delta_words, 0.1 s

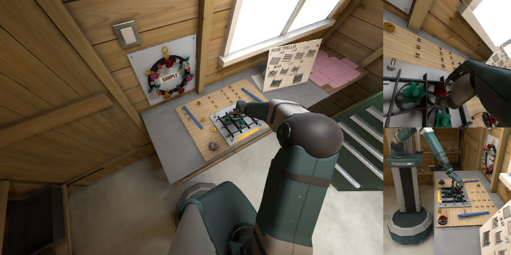R 294 702 468, 3 100 2, 16 -3 99, 29, tips 15 16 124, 15 77 125, 6 43 72. Base. Head 63 63. Camera 1585, 0 89 46, 100 0 0

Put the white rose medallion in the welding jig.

R left 20 up 24 near 27 tipnear 1 ccw 2 open 3t500498500i501502500m500501502 B500500500
